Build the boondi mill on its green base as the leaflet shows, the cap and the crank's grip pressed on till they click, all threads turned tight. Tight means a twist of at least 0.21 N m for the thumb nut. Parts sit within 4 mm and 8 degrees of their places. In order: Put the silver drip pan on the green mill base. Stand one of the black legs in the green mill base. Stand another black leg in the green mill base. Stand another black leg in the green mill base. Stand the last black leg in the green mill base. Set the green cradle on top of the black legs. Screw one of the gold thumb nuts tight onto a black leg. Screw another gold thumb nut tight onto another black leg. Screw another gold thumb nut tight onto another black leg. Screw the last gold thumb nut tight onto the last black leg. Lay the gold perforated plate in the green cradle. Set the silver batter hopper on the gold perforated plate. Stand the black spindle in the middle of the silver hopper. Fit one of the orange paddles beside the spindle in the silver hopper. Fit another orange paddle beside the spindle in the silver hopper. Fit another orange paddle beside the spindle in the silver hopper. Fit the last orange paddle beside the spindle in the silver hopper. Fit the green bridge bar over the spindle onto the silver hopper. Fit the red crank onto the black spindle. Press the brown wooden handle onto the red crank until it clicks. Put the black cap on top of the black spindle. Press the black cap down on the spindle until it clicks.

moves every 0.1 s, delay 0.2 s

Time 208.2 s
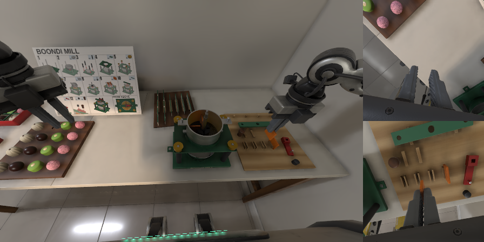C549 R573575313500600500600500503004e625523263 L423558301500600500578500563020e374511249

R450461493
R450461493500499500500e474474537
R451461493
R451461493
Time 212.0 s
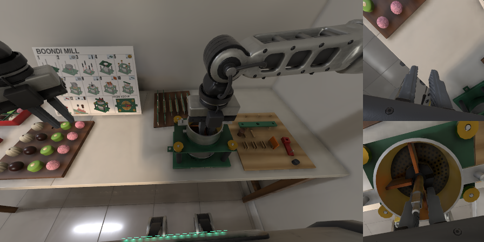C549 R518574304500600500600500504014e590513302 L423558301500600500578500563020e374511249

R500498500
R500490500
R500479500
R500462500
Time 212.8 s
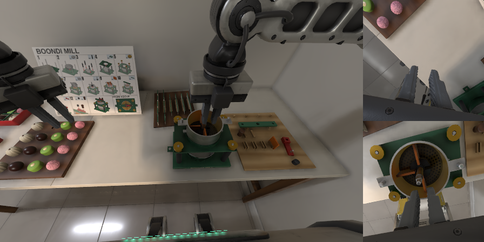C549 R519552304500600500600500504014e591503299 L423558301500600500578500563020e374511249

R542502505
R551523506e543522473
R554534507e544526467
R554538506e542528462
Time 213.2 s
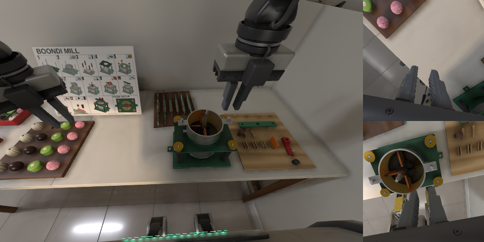C549 R535550306500600500600500504017e605506290 L423558301500600500578500563020e374511249

R554539506
R554538506
R555538507
R555538507500499500500
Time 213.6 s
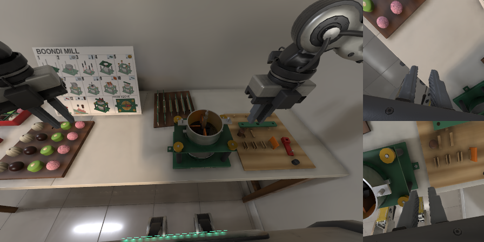C549 R559567309500600500600500504017e621518273 L423558301500600500578500563020e374511249

R553537506
R549535505
R543530505
R531521504
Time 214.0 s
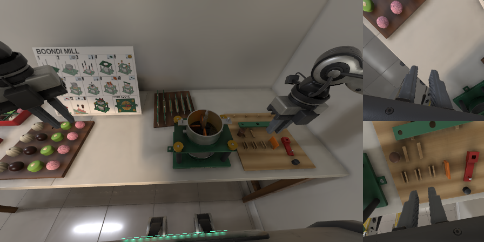C549 R581583312499600500600501505017e628525256 L423558301500600500578500563020e374511249

R519513503
R509506501
hold
hold
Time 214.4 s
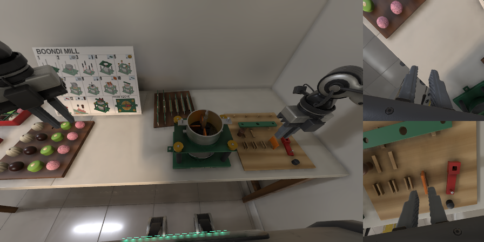C549 R591590313499600500600501505017e629526252 L423558301500600500578500563020e374511249

hold
hold
R499510499500501500500
R499519498500502500500
R500522498
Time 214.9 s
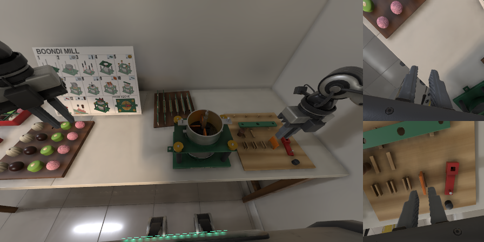C549 R591591313500600500600500504017e629526252 L423558301500600500578500563020e374511249

R500519499
R500513499
R500506500500500500483
hold
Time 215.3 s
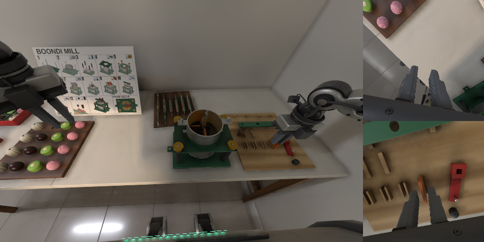C549 R591599312500600500600500503017e628527253 L423558301500600500578500563020e374511249

hold
hold
R500499500
R500494500
R500486500
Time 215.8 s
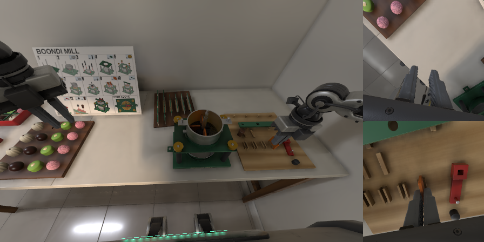C549 R591599312500600500600500503004e628527253 L423558301500600500578500563020e374511249

R499478500
R496471500500503500500
R485460500500510500500
R473453499500518500500
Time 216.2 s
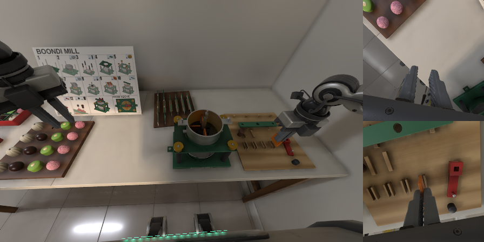C549 R590590312500600500600500502004e629526252 L423558301500600500578500563020e374511249

R461454499500526500500e493488525 Le500500500
R452458500499532500500
R449459500499534500500
R448461499499535500500
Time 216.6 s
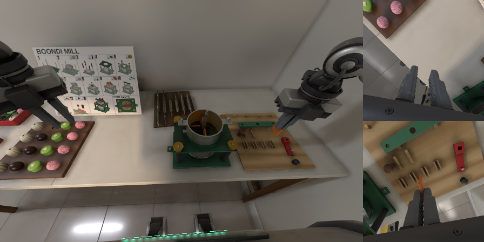C549 R575571312500600500594500466004e626522262 L423558301500600500578500563020e374511249

R448461499500535500500
R448460499500535501500e471472539
R449460500500535501500e467468535
R449461500500535501500e464467531
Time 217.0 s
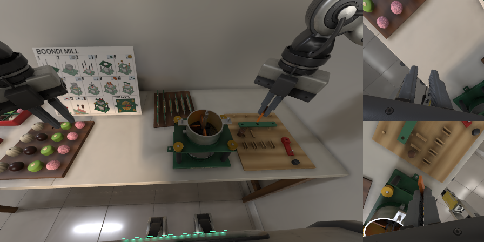C549 R552553311500600500566500424004e615512280 L423558301500600500578500563020e374511249

R451466499500534500500e462468526
R455475499500531500500
R464496499500525501500
R474518500500518501500
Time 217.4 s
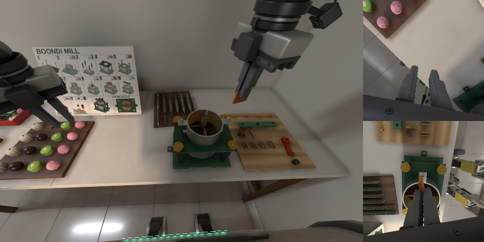C549 R531539311501600500522500402004e599498291 L423558301500600500578500563020e374511249

R486536501500511500500
R494544500
R499536500
R501522500501500501500
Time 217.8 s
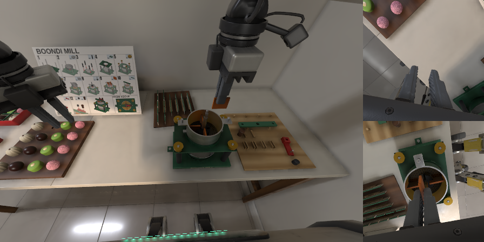C549 R523551311501600499504499400004e594501296 L423558301500600500578500563020e374511249

R501510500
R500503500
hold
hold
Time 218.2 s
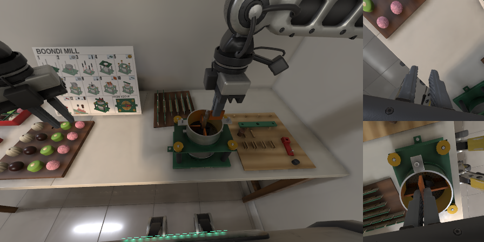C549 R524558311500600500504500400004e595504297 L423558301500600500578500563020e374511249

R500504500
R500510500e501500500
R501516499499499500500
R502518500
R502516500500500500500
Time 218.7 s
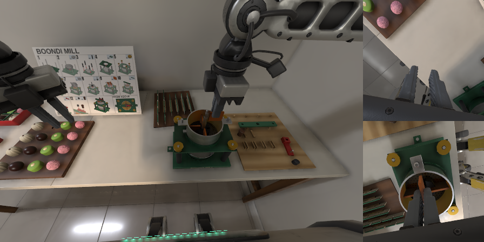C549 R524561311500600500504500400004e595505297 L423558301500600500578500563020e374511249

R502512500
R501509500
R500507500
R500506500
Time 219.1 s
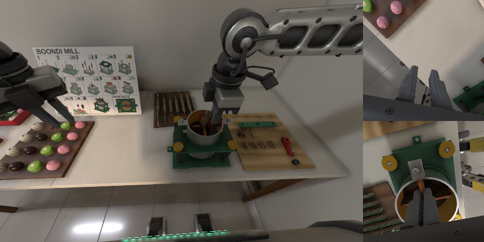C549 R524567311500600500504500400004e595508298 L423558301500600500578500563020e374511249

R500506500
R500504500
hold
hold
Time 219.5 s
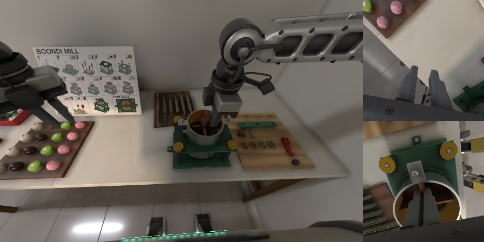C549 R524570311500600500504500400004e595509298 L423558301500600500578500563020e374511249

R499505500
R499509500
R500510500
R500508500500500500510
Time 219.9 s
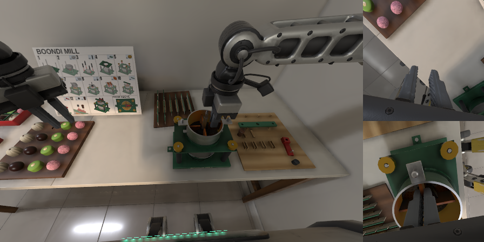C549 R524571311500600500504500400004e595510298 L423558301500600500578500563020e374511249

hold
R500500500
R500491500
R500479500
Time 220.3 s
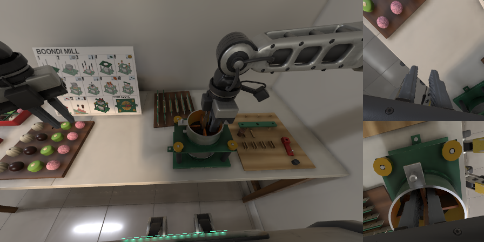C549 R524574311500600500504500400014e595511299 L423558301500600500578500563020e374511249

R502463501
R507452503
R519460508
R532479514500500500528e521496482
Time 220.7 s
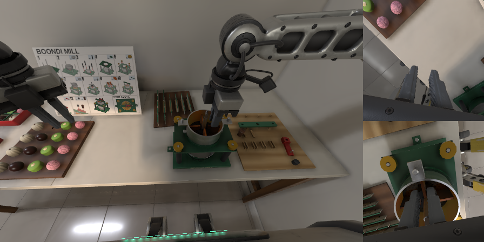C549 R525562311500600500505500400014e596505296 L423558301500600500578500563020e374511249

R544503520e529507478
R551521523
R554531524
R554533524
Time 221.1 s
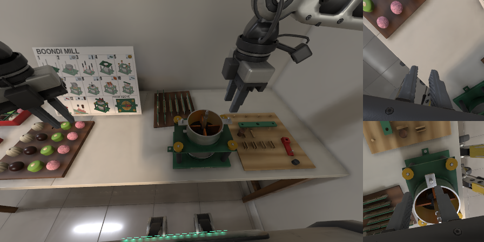C549 R540556318499600500505500400042e608508287 L423558301500600500578500563020e374511249

R554533524
R554533524
R553534523
R551535522
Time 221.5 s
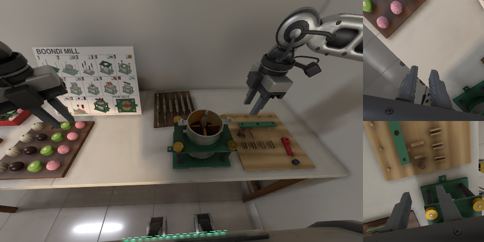C549 R563570329499600500504500400042e617517279 L423558301500600500578500563020e374511249

R541538518e505510493
R529540513e501507499
R515533508e499506502
R505522504e499505502
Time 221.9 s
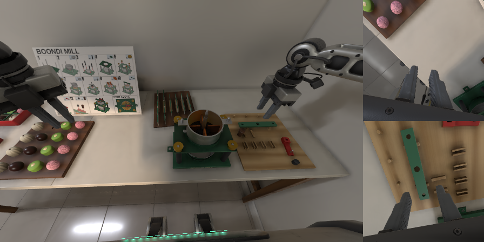C549 R583586337499600499504499400042e619522276 L423558301500600500578500563020e374511249

R500510501e500505501
Re500502500
R500500500
R500500500
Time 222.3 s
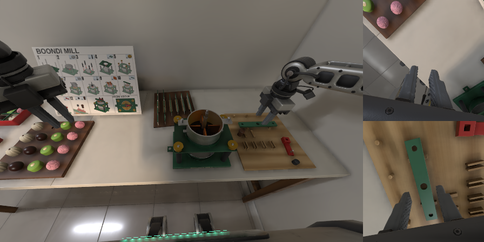C549 R586595339500600500505500400042e619524276 L423558301500600500578500563020e374511249

R500501500
R500509500
R500519500
R500522500500501500500
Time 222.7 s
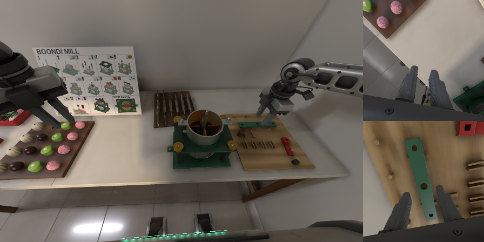C549 R586596339500600500504500400042e619525277 L423558301500600500578500563020e374511249

R500519500
R500512500
R500506500500500500460
R500502500500500500460
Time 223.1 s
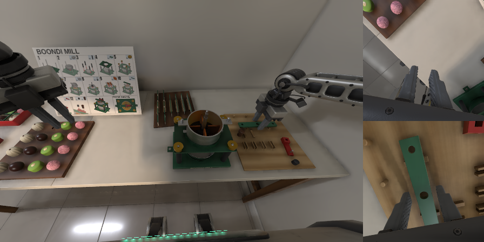C549 R586604338500600500504500400042e618527278 L423558301500600500578500563020e374511249

R500500500500500500475
hold
R500499500
R500492500
R499481499
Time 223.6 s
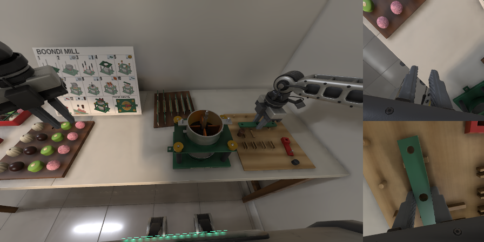C549 R586605338500600500504500400025e618527278 L423558301500600500578500563020e374511249

R493465497
R486452494
R474449490
R463454485e495483506
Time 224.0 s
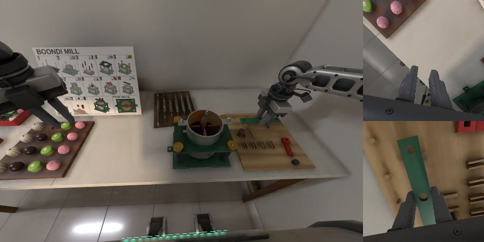C549 R583591337500600500504500400025e619524276 L423558301500600500578500563020e374511249

R455459482e492482510
R452461481500499500500
R452463481
R451463481
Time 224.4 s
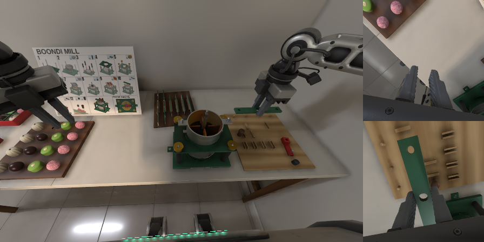C549 R565572330500600500504500400025e616517279 L423558301500600500578500563020e374511249

R451463481
R451463481e475475520
R452463481
R452464481
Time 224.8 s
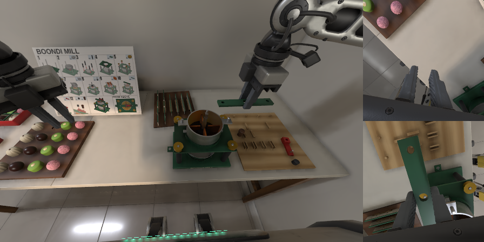C549 R544556321500600500504500400025e607508288 L423558301500600500578500563020e374511249

R453470481
R456480482
R466501487
R478519492e484500509
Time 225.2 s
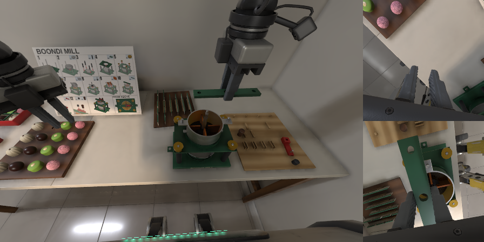C549 R524543313500600500504500400025e593498295 L423558301500600500578500563020e374511249

R490524496
R496518498
R499509499
R500503500
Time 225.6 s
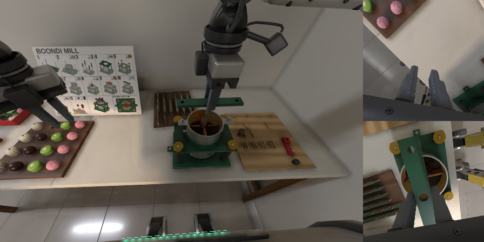C549 R517551311500600500504500400025e589499298 L423558301500600500578500563020e374511249

hold
hold
R501505500
R501510500500500499500
R500513500
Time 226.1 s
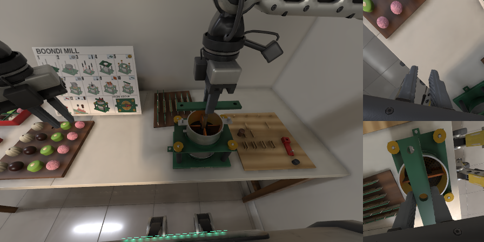C549 R517552311500600500504500400025e589500299 L423558301500600500578500563020e374511249

R500513500
R500511500
R500509500
R500509500
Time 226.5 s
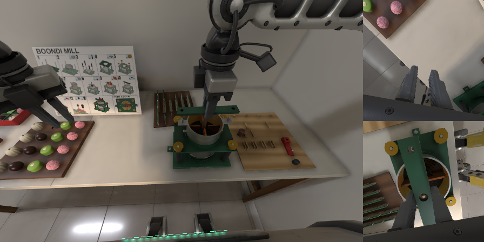C549 R518557311501600500504500400025e589502300 L423558301500600500578500563020e374511249

R500509500
R500508500
R500506500
R500505500
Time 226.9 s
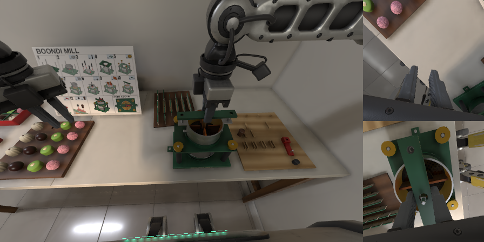C549 R518561311501600500504500400025e589504300 L423558301500600500578500563020e374511249

hold
hold
R500499500
R500492500
R500483500
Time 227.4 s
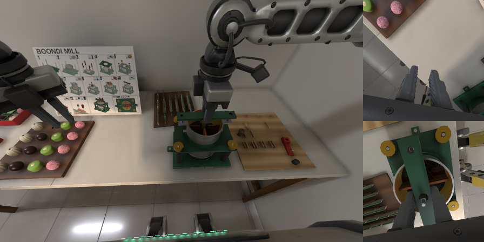C549 R518561311501600500504500400025e589504300 L423558301500600500578500563020e374511249

R500479499
R500481500
R500485500
R500491500
